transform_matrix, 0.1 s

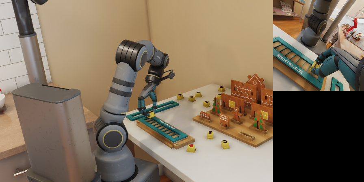R 321 22 64, -10 -24 -97, -92 40 0, 17, tips 12 24 104, 17 53 105, 3 55 105. Base. Camera -669 -721 618, 73 59 -35, 59 -80 -12
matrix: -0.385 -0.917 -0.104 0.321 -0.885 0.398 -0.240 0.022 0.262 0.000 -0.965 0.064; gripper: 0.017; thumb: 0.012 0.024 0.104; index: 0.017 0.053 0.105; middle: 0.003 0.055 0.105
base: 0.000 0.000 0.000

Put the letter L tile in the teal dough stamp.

matrix: -0.375 -0.916 -0.139 0.321 -0.894 0.398 -0.207 0.020 0.245 0.047 -0.968 0.054; gripper: 0.002; thumb: 0.013 0.042 0.098; index: 0.017 0.040 0.101; middle: 0.003 0.047 0.102
